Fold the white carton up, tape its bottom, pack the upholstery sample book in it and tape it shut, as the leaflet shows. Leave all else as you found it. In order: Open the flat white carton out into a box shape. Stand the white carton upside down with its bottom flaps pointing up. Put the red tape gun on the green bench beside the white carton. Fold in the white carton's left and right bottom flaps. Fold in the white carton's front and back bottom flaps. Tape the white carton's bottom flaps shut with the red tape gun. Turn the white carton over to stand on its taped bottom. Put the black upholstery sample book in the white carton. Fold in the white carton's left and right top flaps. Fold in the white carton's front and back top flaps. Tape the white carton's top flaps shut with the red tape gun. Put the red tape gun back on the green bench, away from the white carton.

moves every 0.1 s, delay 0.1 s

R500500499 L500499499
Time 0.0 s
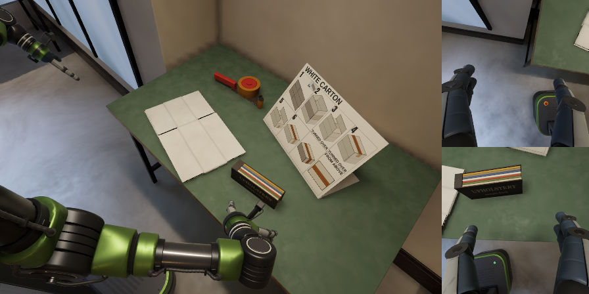C554 R521679315533583546577505436126t500425646i512574647m488574647e433609279 L338662465524591534576504435126t500575645i512426647m488426647e325604373

B500503497
B499510491
B499520481
B499530472
B498539463
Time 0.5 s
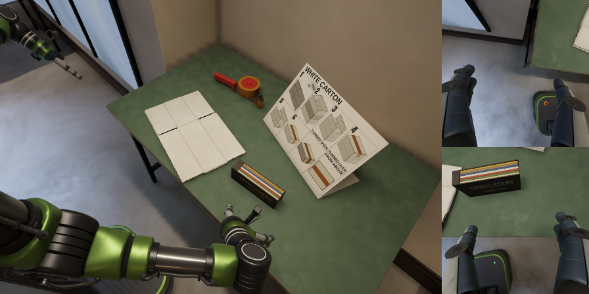C554 R516680311535583544573505432126t500425646i512574647m488574647e426609280 L342661470525591533572505431126t500575645i512426647m488426647e323604379

R496497502 B498547456
L497501501 B498554449
B499559444
B499563440
B499565438
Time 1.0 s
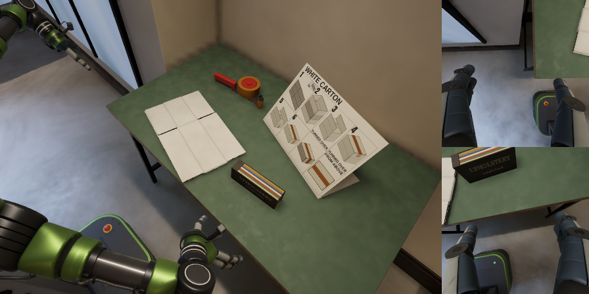C554 R492679299543583537559505420126t500425646i512574647m488574647e399609285 L351662488531591527558504419126t500575645i512426647m488426647e316604402

B499566437
B499565438
B499563441
B498559445
B498553450
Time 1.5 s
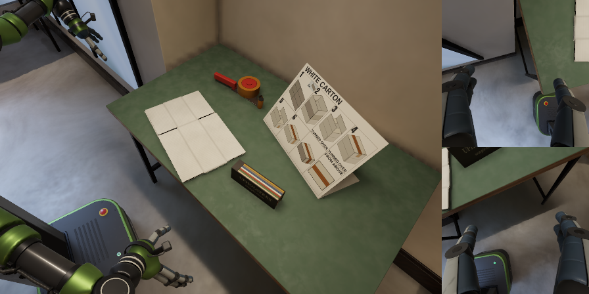C554 R463679291550583526540505409126t500425646i512574647m488574647e369609297 L366662507537591519539504408126t500575645i512426647m488426647e314604430

B498546456
B499537464
B499528473
B499519482
B499509491
